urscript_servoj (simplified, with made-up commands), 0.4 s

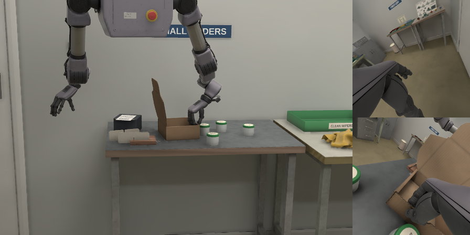R joints 15 26 53 61 -87 -117, 372 -405 61, 0 1 -100, -8 100 1, 0, tips 15 38 124, 21 51 125, 5 51 124, -11 48 122, -28 48 110. L joints 17 1 78 146 104 -68, 478 280 151, 13 1 -99, 44 -90 4, 96, tips 15 12 123, 26 -105 124, 5 -106 125, -16 -106 122, -40 -102 103. Torso joints 754. Base. Camera -2014 409 671, 94 -28 -22, -28 -96 1
right: servoj([0.2630, 0.4483, 0.9267, 1.0630, -1.5232, -2.0399])
right: rq_move(255)
right: set_thumb([0.015, 0.038, 0.124])
right: set_index([0.021, 0.051, 0.125])
right: set_middle([0.005, 0.051, 0.124])
right: set_ring([-0.011, 0.048, 0.122])
right: set_little([-0.028, 0.048, 0.110])
left: servoj([0.3006, 0.0122, 1.3651, 2.5485, 1.8066, -1.1804])
left: rq_move(0)
left: set_thumb([0.015, 0.012, 0.123])
left: set_index([0.026, -0.105, 0.124])
left: set_middle([0.005, -0.106, 0.125])
left: set_ring([-0.016, -0.106, 0.122])
left: set_little([-0.040, -0.102, 0.103])
set_torso([0.754])
set_base([0.000, 0.000, 0.0000])

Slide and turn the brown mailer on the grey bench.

right: servoj([0.2093, 0.4354, 1.0301, 1.1024, -1.3885, -1.7993])
right: set_thumb([0.017, 0.058, 0.116])
right: set_index([0.020, 0.038, 0.120])
right: set_middle([0.005, 0.048, 0.123])
right: set_ring([-0.011, 0.043, 0.119])
left: servoj([0.3008, 0.0131, 1.3649, 2.5498, 1.8073, -1.1809])
set_base([0.000, 0.000, 0.0003])
